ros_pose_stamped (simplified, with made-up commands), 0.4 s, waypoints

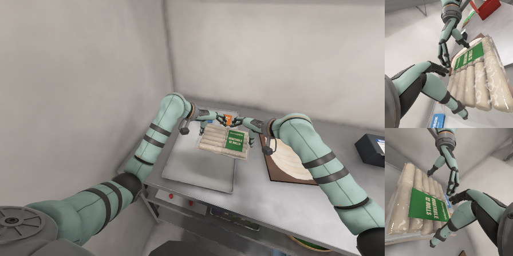R 550 -7 996, 19 25 -95, 54 78 31, 81, tips 10 -14 101, 18 89 104, 3 90 106. L 549 100 996, 18 -24 -95, -54 79 -30, 81, tips 11 15 101, 18 -89 104, 3 -90 105. Base. Head 19 41. Camera 106 27 1441, 67 24 -70, 32 -95 -2
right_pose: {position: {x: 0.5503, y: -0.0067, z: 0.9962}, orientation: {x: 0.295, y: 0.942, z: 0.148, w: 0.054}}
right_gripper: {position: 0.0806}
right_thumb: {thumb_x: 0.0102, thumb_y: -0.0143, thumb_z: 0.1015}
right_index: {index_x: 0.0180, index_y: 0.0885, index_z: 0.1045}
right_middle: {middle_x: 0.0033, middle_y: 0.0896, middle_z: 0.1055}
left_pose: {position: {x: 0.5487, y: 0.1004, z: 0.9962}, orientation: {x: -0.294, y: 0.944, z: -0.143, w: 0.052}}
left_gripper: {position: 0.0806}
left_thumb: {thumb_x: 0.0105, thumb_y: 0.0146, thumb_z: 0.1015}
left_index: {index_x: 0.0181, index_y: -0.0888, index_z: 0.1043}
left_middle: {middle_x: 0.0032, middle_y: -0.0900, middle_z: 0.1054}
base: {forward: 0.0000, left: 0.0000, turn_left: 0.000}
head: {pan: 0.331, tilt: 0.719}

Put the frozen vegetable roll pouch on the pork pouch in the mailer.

right_pose: {position: {x: 0.4749, y: -0.0643, z: 1.0062}, orientation: {x: 0.273, y: 0.949, z: 0.150, w: 0.043}}
right_gripper: {position: 0.0759}
right_thumb: {thumb_x: 0.0215, thumb_y: 0.0032, thumb_z: 0.1063}
right_index: {index_x: 0.0181, index_y: 0.0895, index_z: 0.1037}
right_middle: {middle_x: 0.0034, middle_y: 0.0898, middle_z: 0.1055}
left_pose: {position: {x: 0.4765, y: 0.0334, z: 1.0062}, orientation: {x: -0.319, y: 0.935, z: -0.147, w: 0.049}}
left_gripper: {position: 0.0761}
left_thumb: {thumb_x: 0.0211, thumb_y: -0.0030, thumb_z: 0.1065}
left_index: {index_x: 0.0180, index_y: -0.0890, index_z: 0.1047}
left_middle: {middle_x: 0.0031, middle_y: -0.0901, middle_z: 0.1054}
base: {forward: 0.0000, left: 0.0003, turn_left: 0.000}
head: {pan: 0.328, tilt: 0.720}
